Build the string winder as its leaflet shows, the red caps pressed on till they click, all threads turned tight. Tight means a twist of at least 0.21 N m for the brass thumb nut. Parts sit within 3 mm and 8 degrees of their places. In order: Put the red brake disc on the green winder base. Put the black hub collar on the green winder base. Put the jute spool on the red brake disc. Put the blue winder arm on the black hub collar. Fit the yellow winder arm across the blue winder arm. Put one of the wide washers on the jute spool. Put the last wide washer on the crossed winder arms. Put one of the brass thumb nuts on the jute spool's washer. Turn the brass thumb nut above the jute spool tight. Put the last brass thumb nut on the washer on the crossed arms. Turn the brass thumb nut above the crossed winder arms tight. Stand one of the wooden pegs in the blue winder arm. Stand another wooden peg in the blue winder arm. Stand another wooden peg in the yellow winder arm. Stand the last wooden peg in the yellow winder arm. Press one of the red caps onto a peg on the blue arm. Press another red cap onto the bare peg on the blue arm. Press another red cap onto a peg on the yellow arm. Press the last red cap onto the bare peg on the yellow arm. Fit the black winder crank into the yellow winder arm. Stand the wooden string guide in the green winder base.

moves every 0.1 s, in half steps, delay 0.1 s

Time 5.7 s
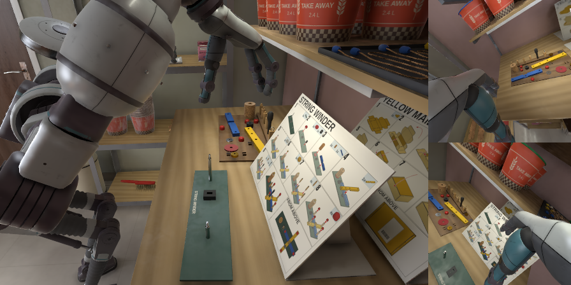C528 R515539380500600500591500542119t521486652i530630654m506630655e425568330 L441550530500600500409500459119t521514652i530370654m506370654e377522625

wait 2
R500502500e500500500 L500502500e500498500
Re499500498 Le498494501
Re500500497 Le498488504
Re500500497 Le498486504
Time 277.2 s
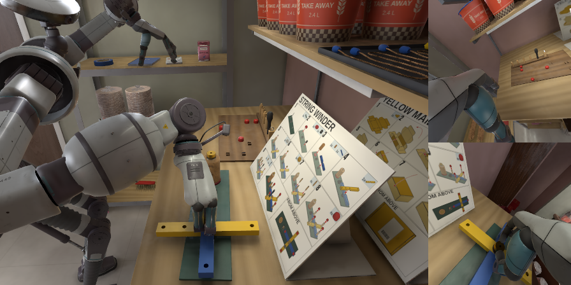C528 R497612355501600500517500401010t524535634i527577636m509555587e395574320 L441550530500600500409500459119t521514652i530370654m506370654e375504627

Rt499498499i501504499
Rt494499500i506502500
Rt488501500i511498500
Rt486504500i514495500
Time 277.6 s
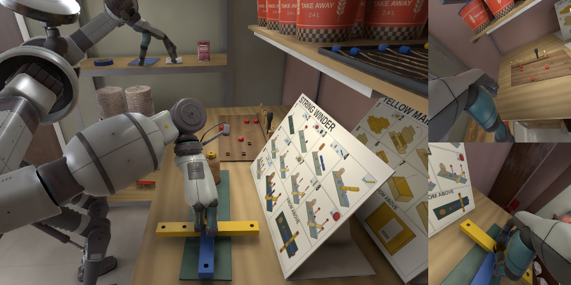C528 R497612355500600500517500401014t519534634i532581635m509555587e396574320 L441550530500600500409500459119t521514652i530370654m506370654e375504627

Rt490505500i509494500
Rt497506500i503493500
Rt503508499i497492498
Rt506509498i495491497
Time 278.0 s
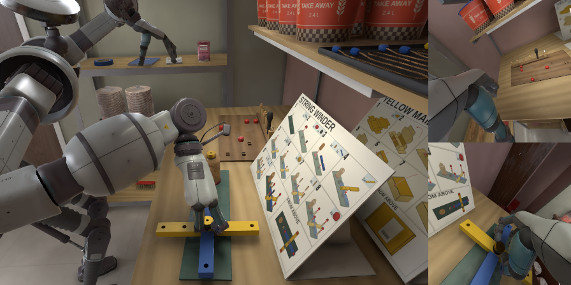C528 R497612355500600500517500401003t510540633i540573635m509555587e396574320 L441550530500600500409500459119t521514652i530370654m506370654e375504627

Rt506506499i495494498
Rt506504499
Rt507503499i495496498
Rt508503498i495496497
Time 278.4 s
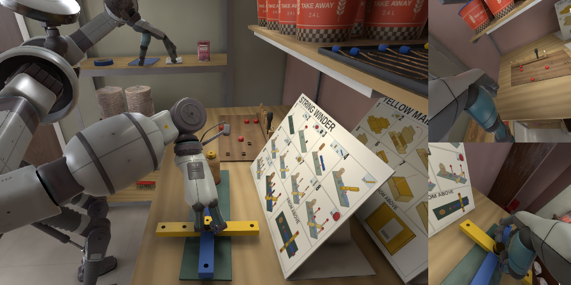C528 R497612355500600500517500401003t513541634i538573636m509555587e396574320 L441550530500600500409500459119t521514652i530370654m506370654e375504627

Rt509503498i494496497
Rt509504498i493496497
Rt510505497i494495497
Rt509506497i495495497
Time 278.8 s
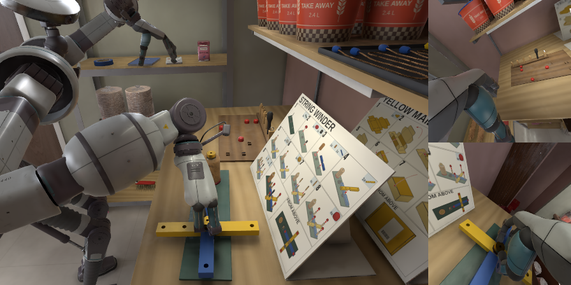C528 R497612355500600500517500401008t519537634i530576636m509555587e396574320 L441550530500600500409500459119t521514652i530370654m506370654e375504627

Rt508506497i497494497
Rt504499499i498501499
Rt502498499i499504499
Rt501498499i500504499
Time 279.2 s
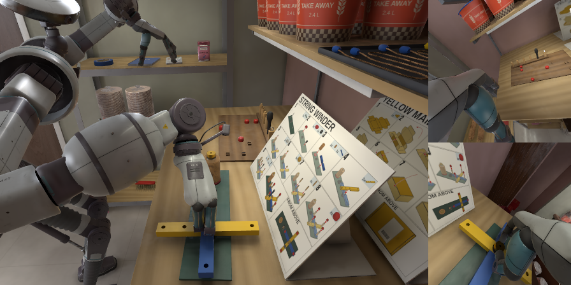C528 R497612355501600500517500401011t524535634i527578636m509555587e396574320 L441550530500600500409500459119t521514652i530370654m506370654e375504627

Rt497499500i504503500
Rt490500500i509499500
Rt486503500i513496500
Rt486504500i511494500
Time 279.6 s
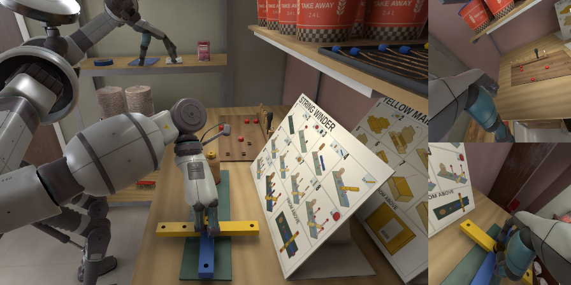C528 R497612355500600500517500401013t516534633i535580635m509555587e396574320 L441550530500600500409500459119t521514652i530370654m506370654e375504627

Rt493506500i505494500
Rt501507499i499492499
Rt506509499i496491498
Rt507507499i495493498
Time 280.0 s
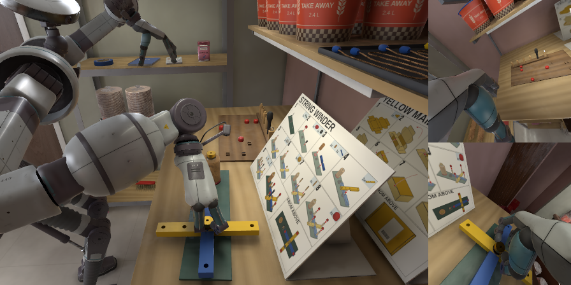C528 R497612355500600500517500401002t511541633i540572635m509555587e396574320 L441550530500600500409500459119t521514652i530370654m506370654e375504627

Rt506505499
Rt506504498
Rt507503498i495496497
Rt509503498i494496497
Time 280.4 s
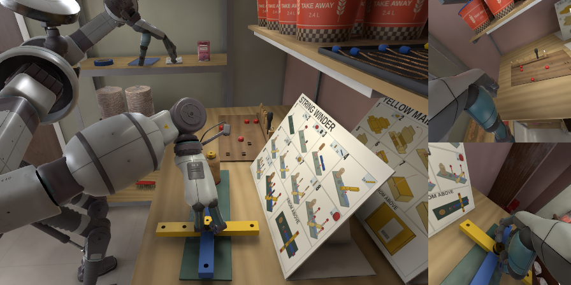C528 R497612355500600500517500401003t513540633i538573636m509555587e396574320 L441550530500600500409500459119t521514652i530370654m506370654e375504627

Rt510503498i493496497
Rt510504498i494496497
Rt510505498i495495497
Ri496494497
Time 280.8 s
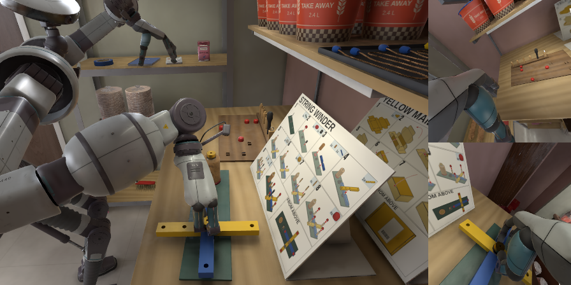C528 R497612355500600500517500401008t520537634i530576636m509555587e396574320 L441550530500600500409500459119t521514652i530370654m506370654e375504627

Rt505499500i497500499
Rt503498499i498503499
R503502500t502498499i500505499
Rt499498499i502503499
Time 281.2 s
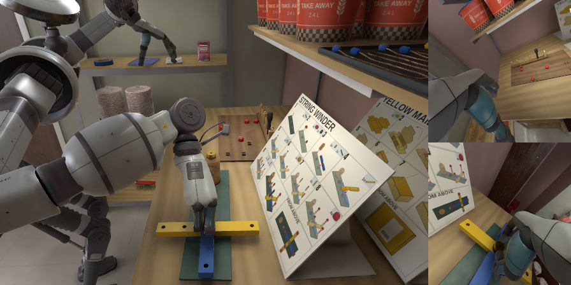C528 R497612355501600500517500401013t524534634i526580636m509555587e396574320 L441550530500600500409500459119t521514652i530370654m506370654e375504627

Rt493500500i507501500
Rt487502500i512497500
Rt486504500i513494500
Rt491505500i508494500
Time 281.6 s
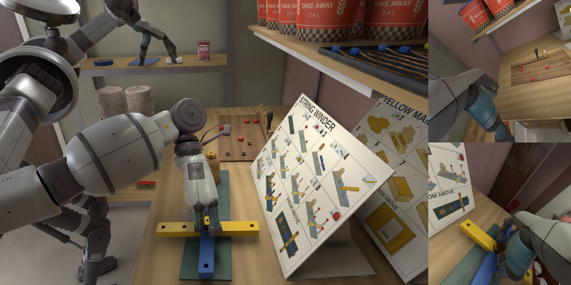C528 R497612355500600500517500401011t513535633i538578635m509555587e396574320 L441550530500600500409500459119t521514652i530370654m506370654e375504627

Rt498507499i501493499
Rt504509499i496492498
Rt506509498i495491497
Rt506505499i496494498
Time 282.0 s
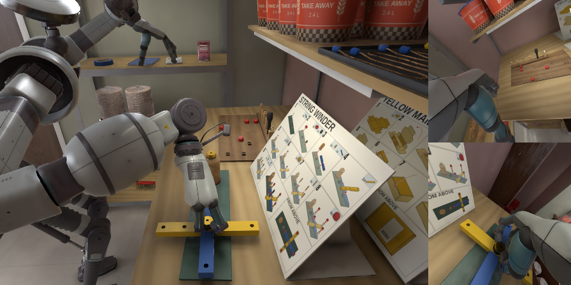C528 R497612355500600500517500401001t511542633i539572635m509555587e396574320 L441550530500600500409500459119t521514652i530370654m506370654e375504627

Rt506504499i496495498
Rt507503499i495496498
Rt508503498i494496497
Rt509503498i493496497
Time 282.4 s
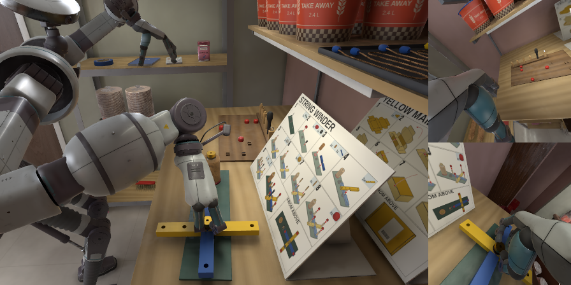C528 R497612355500600500517500401004t514540634i537574636m509555587e396574320 L441550530500600500409500459119t521514652i530370654m506370654e375504627

Rt510503498i493496497
Rt510504498i494495497
Rt509506498i495494497
Rt507506497
